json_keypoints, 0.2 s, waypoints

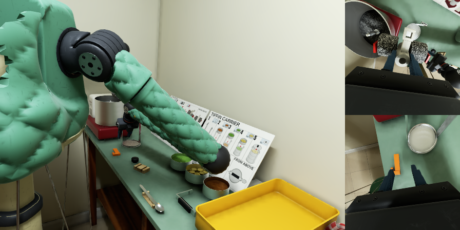R 548 -106 952, 33 36 -87, 74 -68 0, 46. L 717 -5 1192, 0 -1 -100, -58 -81 1, 34. Base. Camera -616 -657 1442, 93 23 -27, 26 -96 7
{"right": {"points": [509.1, -149.3, 1056.9, 523.9, -83.7, 952.2, 572.5, -128.3, 952.0]}, "left": {"points": [716.9, -4.2, 1311.7, 701.1, -26.9, 1191.9, 732.3, 16.8, 1191.6]}, "base": [0.0, 0.0, 0.000]}

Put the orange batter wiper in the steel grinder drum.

{"right": {"points": [510.3, -106.0, 1048.8, 526.1, -45.7, 941.1, 571.1, -93.9, 940.9]}, "left": {"points": [747.8, 41.7, 1321.9, 734.1, 23.5, 1202.1, 760.8, 58.1, 1201.8]}, "base": [0.0, -0.1, -0.001]}
